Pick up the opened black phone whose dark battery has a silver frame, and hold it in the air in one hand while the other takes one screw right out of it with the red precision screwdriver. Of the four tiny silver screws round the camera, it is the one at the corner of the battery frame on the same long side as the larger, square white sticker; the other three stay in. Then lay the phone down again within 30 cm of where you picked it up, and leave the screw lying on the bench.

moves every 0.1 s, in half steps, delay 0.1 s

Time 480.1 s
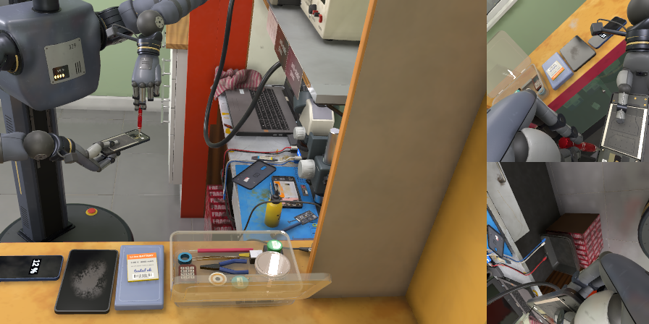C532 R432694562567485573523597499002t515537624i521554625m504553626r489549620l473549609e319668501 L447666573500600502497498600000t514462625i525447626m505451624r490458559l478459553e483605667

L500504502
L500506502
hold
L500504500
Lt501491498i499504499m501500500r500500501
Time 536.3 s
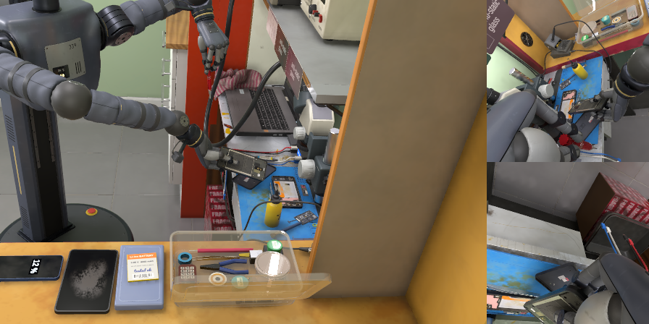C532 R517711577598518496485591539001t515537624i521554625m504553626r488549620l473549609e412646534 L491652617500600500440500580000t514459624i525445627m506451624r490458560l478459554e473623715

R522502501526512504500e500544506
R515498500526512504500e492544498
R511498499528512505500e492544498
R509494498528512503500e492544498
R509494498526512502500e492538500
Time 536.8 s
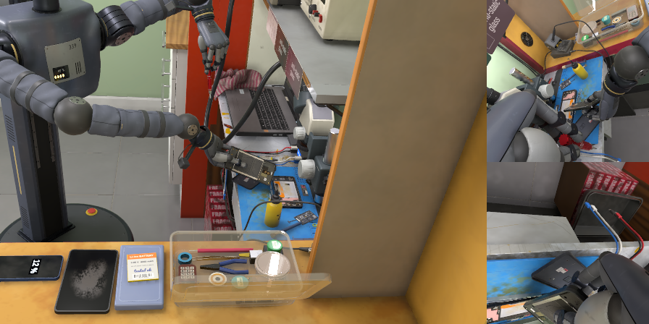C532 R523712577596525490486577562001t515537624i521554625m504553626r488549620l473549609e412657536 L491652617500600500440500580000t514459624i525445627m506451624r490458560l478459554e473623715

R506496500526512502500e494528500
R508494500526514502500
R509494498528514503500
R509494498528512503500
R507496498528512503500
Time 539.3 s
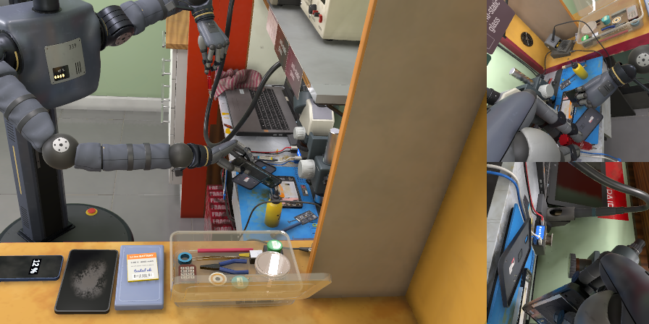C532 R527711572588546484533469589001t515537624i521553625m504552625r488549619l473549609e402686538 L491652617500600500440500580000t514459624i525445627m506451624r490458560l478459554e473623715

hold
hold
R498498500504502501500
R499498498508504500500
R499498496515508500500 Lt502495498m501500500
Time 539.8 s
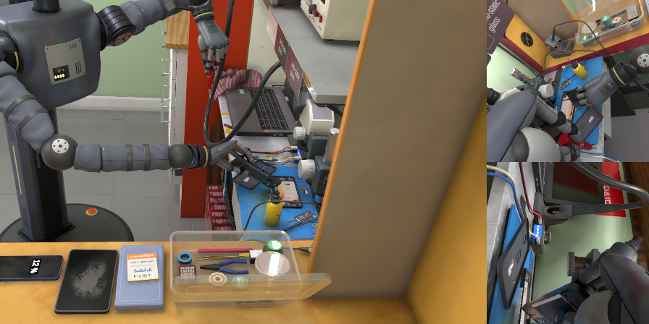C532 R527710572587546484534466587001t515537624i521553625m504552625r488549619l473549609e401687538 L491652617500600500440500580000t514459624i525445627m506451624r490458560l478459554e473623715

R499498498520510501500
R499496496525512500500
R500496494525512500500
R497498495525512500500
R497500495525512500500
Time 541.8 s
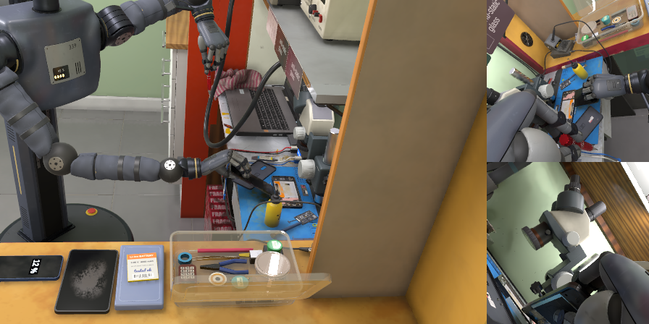C532 R525713569587548491548419534001t515537624i521553625m504552625r488549619l473549609e393707560 L491652617500600500440500580000t515459624i525445627m506451624r490458560l478459554e473623715

hold
R498500500502500500500
R499500498509504498500
R497502497513506497500e496508524
R498502500511504499500
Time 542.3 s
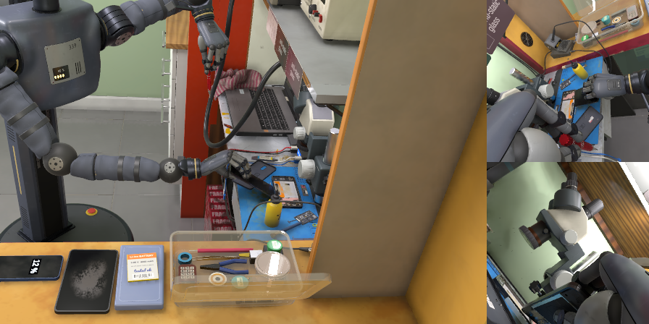C532 R525714569587548492548418530001t515537624i521553625m504552625r488549619l473549609e393707560 L491652617500600500440500580000t515459624i525445627m506451624r490458560l478459554e473623715

R498500500504502499500r501497499
hold
hold
R500498500
hold
hold
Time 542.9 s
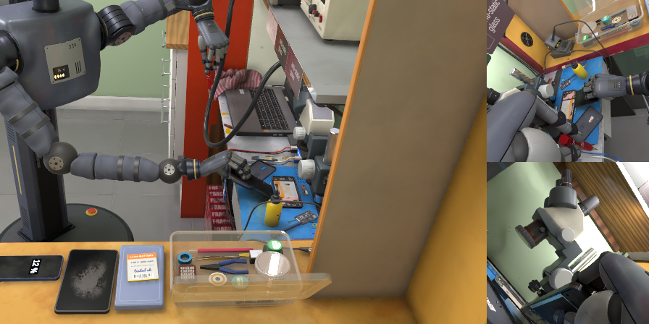C532 R525714569587548492548417526001t515537624i521553625m504552625r489550620l473549609e392708562 L491652617500600500440500580000t515459624i525445627m506451624r490458560l478459554e473623715

R500498500496498499500
R500496502492498500500
R500494502487496503500
R501490502482492506500
R503488503478488507500
R503488505476488506500
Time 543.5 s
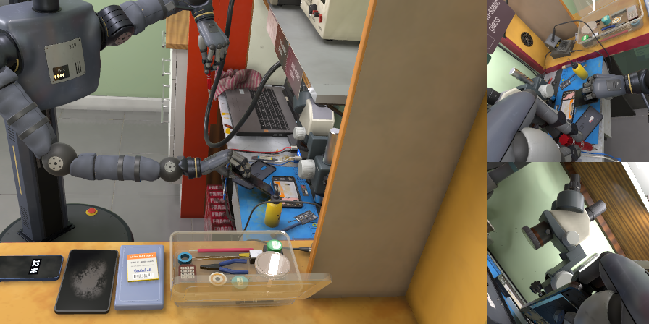C532 R525713569587549491549421536001t515537624i521553625m504552625r489550620l473549609e393706557 L491652617500600500440500580000t515459624i525445627m506451624r490458560l478459554e473623715

R503490505474488506500
R503490505473488508500
R503488505473488508500
R503488505473488508500
R503490505471488507500
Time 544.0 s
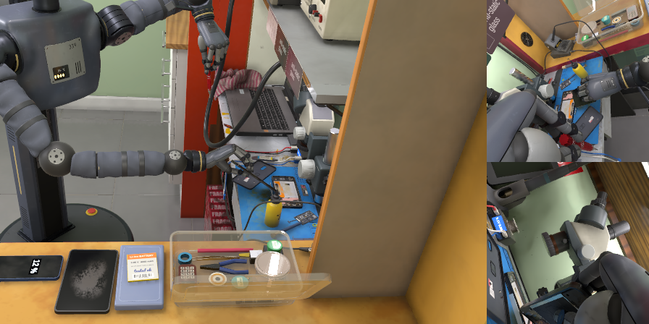C532 R526710570584552488548435559001t515537624i521553625m504552625r489550620l473549609e397694542 L491652617500600500440500580000t515459624i525445627m506451624r490458560l478459554e473623715

R503490505472486505500 Lt498495498
R503490505470484505500
R503490505468484506500
R500490506464482505500
R500492508460480504500
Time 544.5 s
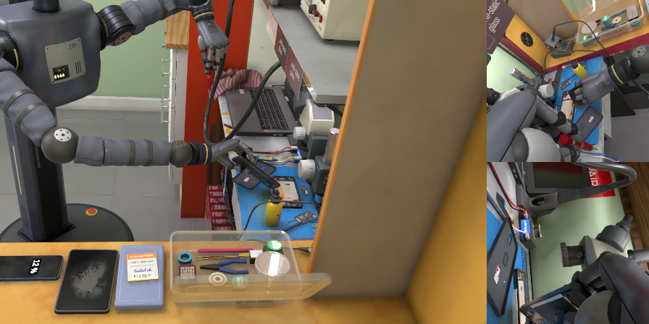C532 R527708571583553484542458580001t515537624i521553625m504552625r489550620l473549609e404676533 L491652617500600500440500580000t514459624i525445627m506451624r490458560l478459554e473623715

R500494510458478504500e526438502
R500494510458478504500e523446508
R500496510453476505500e520450511 Lt501495499
R500494508453476505500e521458516
R500494510455476505500e515470516
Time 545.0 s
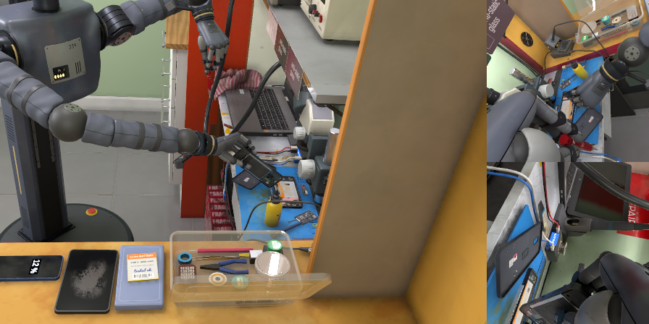C532 R527707574585549481525495597001t515537624i521553625m504552625r489550620l473549609e410660533 L491652617500600500440500580000t514459624i525445627m506451624r490458560l478459554e473623715

R500492508456476503500e511480515
R496496509456478501500e509486513
R492498506457478500500e504488507
R486498507457476500500e501490502
R480500505457476498500e499492496
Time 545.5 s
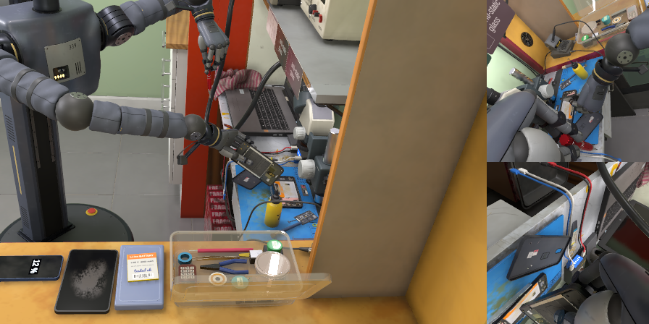C532 R527706576588543480504535593001t515537624i521553625m504552626r489550620l473549609e413654537 L491652617500600500440500580000t514459624i525445627m506451624r490458560l478459554e473623715

R474502504458478496500e495494488
R473504501458478494500e493498486
R475502502456476493500e489504485
R473504501456476493500e489510485
R470502503458478494500e489512485
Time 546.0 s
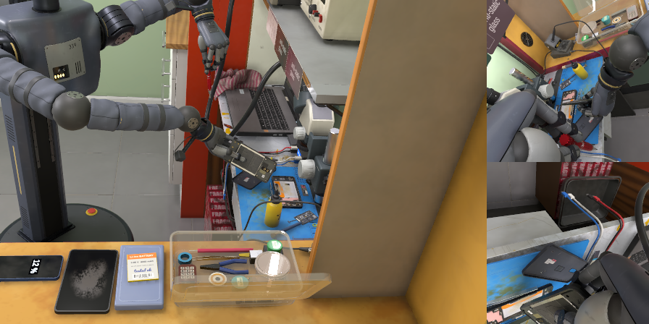C532 R521706577594532485488570571001t515537624i521553625m504553626r489550620l473549609e412654534 L491652617500600500440500580000t514459624i525445627m506451624r490458560l478459554e473623715

R467500500458478494500t501528487m501496498r500495497e486512482
R457498498459478490500e482500473
R446494495460478486500e476488463
R434488492463478485500
R424484491466478481500
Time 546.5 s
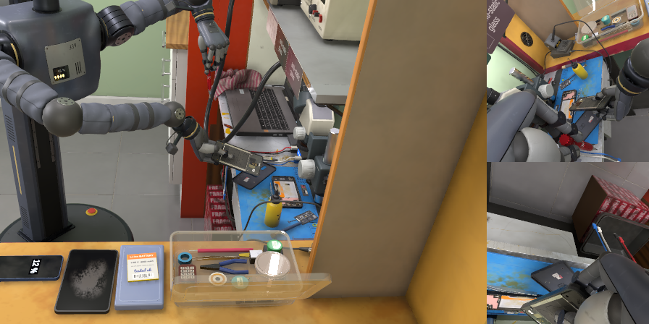C532 R510706577598519495484592535001t515537624i521553625m504553626r488550620l473549609e407654527 L491652617500600500440500580000t514459624i525445627m506451624r490458560l478459554e473623715

R417484487470478480500
R413484486472478481500 L497500497
R411482484476476482500 L490500491501496502500
R412484480482472483500 L482500483501492502500
R413484476487468486500 L467500469501486504500
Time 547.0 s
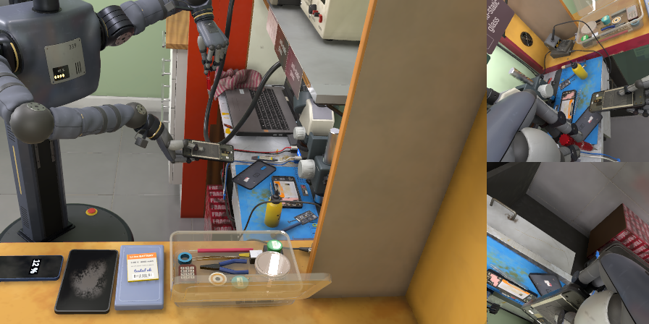C532 R488701575599503513496600505001t515537624i521553625m504553626r488550620l473549609e393652512 L490652616499600500439500580000t514459624i525445627m506451624r490458560l478459554e473622715

R412486474490468489500 L453500455500482506500
R412486472492468490500 L445502447500478508500t502495498m500499500
R412486472492466490500 L440502442498474508500e507430432
R414486474492464490500 L437502439498474508500e501426422
R414486474493466488500 L435502438500474510500e497430413
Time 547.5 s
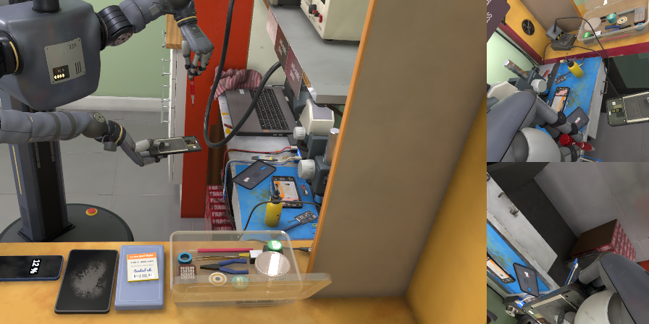C532 R464697569590495542507600496001t515537624i521553625m504553626r488550620l473549609e368646498 L478653604494600499426496568000t515459624i525445627m506452624r490458560l478459554e476608701

R414486472494466490500 L437502439500474510500t502493499i497509497r500500499e492436407
R416484473494466490500 L439502439500474510500t502493498i497510497e488442408
R426484475494470490500 L440506444498478508500t502492498r500499498l500500499e483452411
R439488481496474493500 L445508447499482506500m500500501e482460417
R458492487495482495500 L450510451499488504500
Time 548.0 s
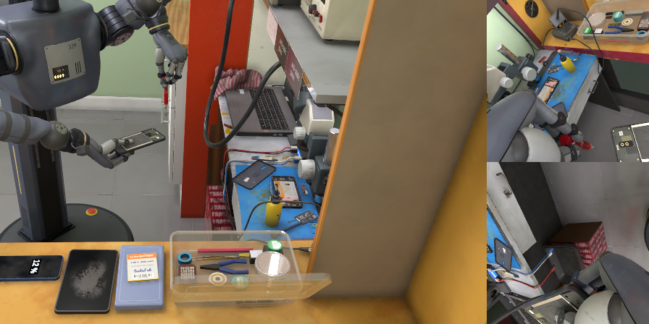C532 R440693563573491568518598494001t515537624i521553625m504553626r488550620l473549609e343634495 L460654588486599497413489549000t515459624i526445627m506451624r490458559l478459553e473592677

R473496491497488497500 L456514454499494504500
R487498495 L463518460500498502500t502493498i497508497
L469518468t501494498m500498500l501500500
L477518476r500501501l501500501
L485518486t502493498i498507498
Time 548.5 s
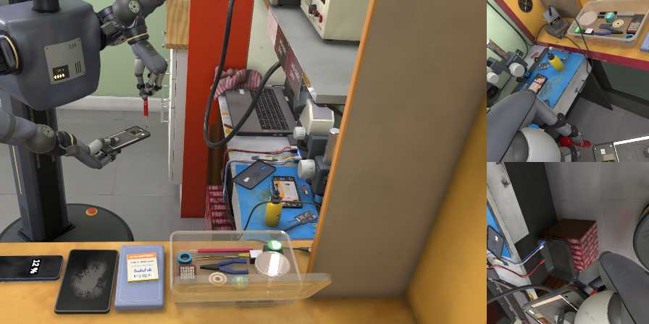C532 R433692561565491575521597494001t515537624i521553625m504553626r488550620l473549609e337628496 L449658576484599496411488544000t514460625i525446627m506452624r490458558l478459553e469586659

L493514494i498506498
L498508500
hold
hold
R500500500 L500500500
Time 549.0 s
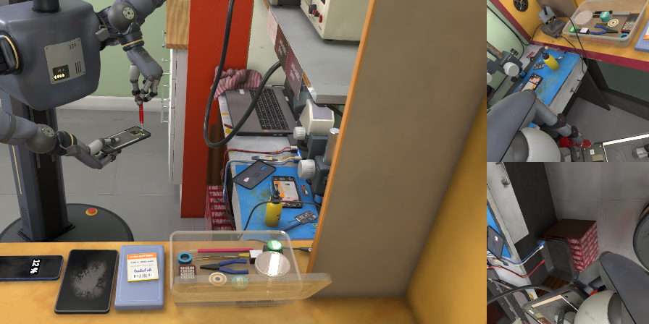C532 R433692561565491575521597494001t515537624i521553625m504553626r488550620l473549609e338628496 L447661574484599496411488544000t514461625i525447626m505451624r490459559l479459554e469587655

hold
hold
L501500502500500502500
hold
L502500500499500504500
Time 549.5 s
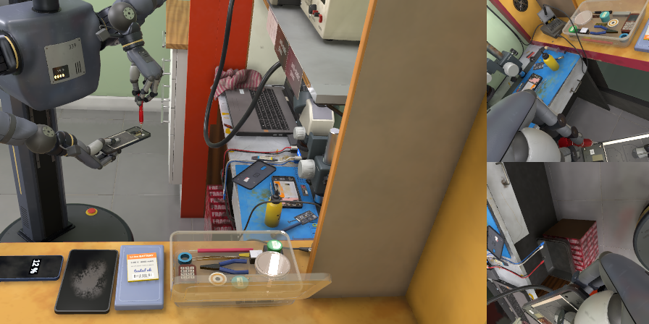C532 R433692561565491575521597494001t515537624i521553625m504553626r488550620l473549609e338628496 L447661574484599495411487544000t514460625i525448626m505451624r490459559l479459554e469587655

L502500500499500506500
L502500500498500508500
L501500502499502506500
L501500502499502506500t503492498i498504499r500500501e503504511
L501502502499500506500
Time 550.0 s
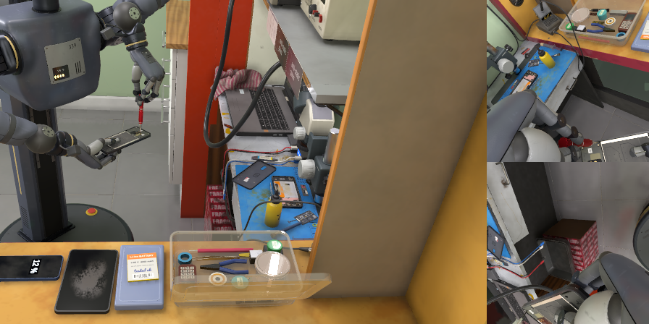C532 R433692561565491575521597494001t515537624i521553625m504553626r488550620l473549609e338628496 L447661574479598494412483544000t514460625i525448626m505451624r490459559l479459554e472589657

L502502500499500506500
L502502500
Lt501494498i498507498m501500500
hold
hold
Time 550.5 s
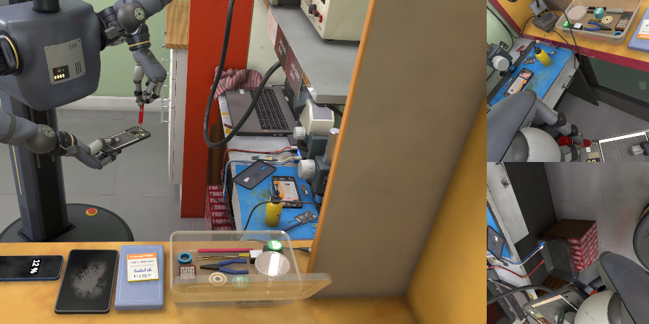C532 R433692561565491575521597494001t515537624i521553625m504553626r488550620l473549609e338628496 L448662574475597494413480545000t516459625i525446627m506450624r490459560l479459554e472590659

L500500502
Rt502528488r501494497 L501502502
L502502500
L502502500
hold
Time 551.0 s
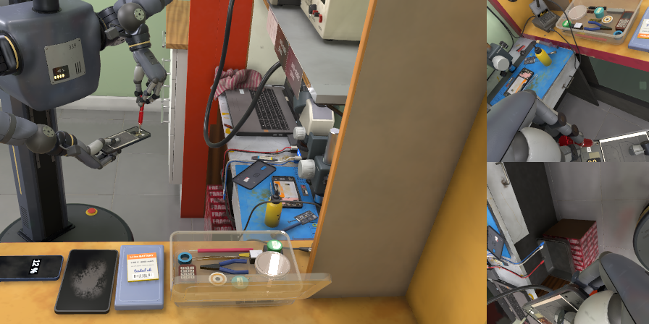C532 R433692561565491575521597494001t515537624i521553625m504553626r488550620l473549609e338628496 L448662574475597494413480545000t516459625i526447627m506450624r490459560l479459554e473590659

hold
hold
L501500502
hold
L501500504
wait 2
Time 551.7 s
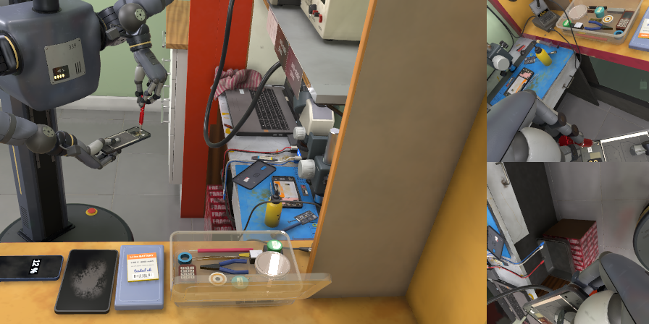C532 R433692561565491575521597494001t515537624i521553625m504553626r488550620l473549609e338628496 L448663575475597494413480545000t516459625i526447627m506450624r490459560l479459554e473590660

L500500500
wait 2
L500500500
hold
L500502500
L500504500
L500504500
L500504500
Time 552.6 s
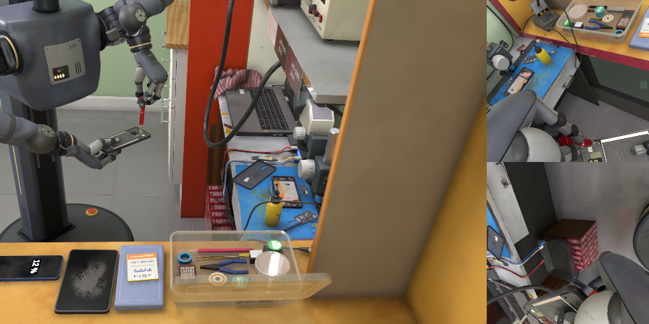C532 R433692561565491575521597494001t515537624i521553625m504553625r488549620l473549609e338628496 L448663575475597494413480545000t516459625i526447627m506450624r490459560l479459554e473590659

L500508500
L500508500
L500508500t500494498i497505498m500501500
Rt502529487r501496498 L500508500
L500506500
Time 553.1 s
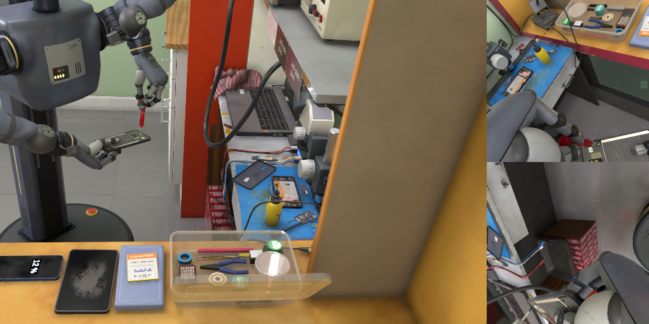C532 R433692561565491575521598493002t515536624i521553625m504552625r488548619l473549609e338628496 L449665575475597494413480545000t515460625i526447626m506451624r490459560l479459554e474591659

hold
Ri498477488r500498499 Lt500492497
Lt500491497r500500499
Lt500490497l500500499
Lr500499498
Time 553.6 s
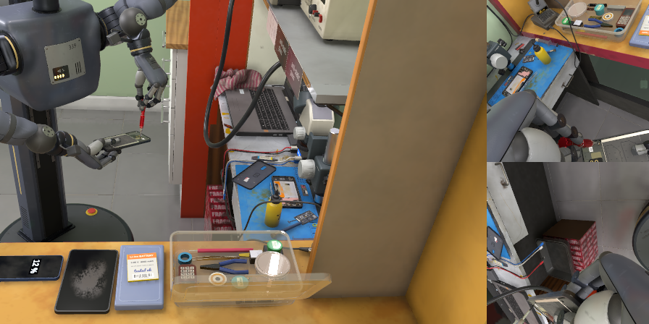C532 R433692561565491575521598493002t516536624i521553625m504552625r489549619l473549609e338628496 L449666575475597494413480545000t515460625i525448626m506451624r490459559l479459554e474591659

hold
L500502500500494502500l500499499
L500502502501488502500
L500502502501480504500
L498500500501474504500
L500500500503472505500
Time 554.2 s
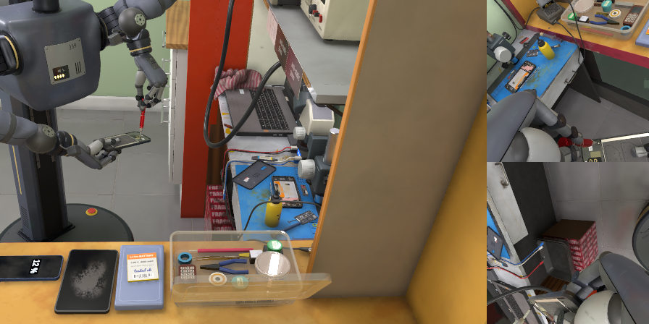C532 R433692561565491575521598493002t516536624i521554625m504553625r489549619l473549609e338628496 L449666575474596492410478537000t515460625i525448626m506451624r490458558l478459552e473591658

L500502502503472505500e487486484
L500502502501472504500
L500500500501474504500t501493498
L500500500503474505500r500500501l501501501
L500502500503474505500t501492497
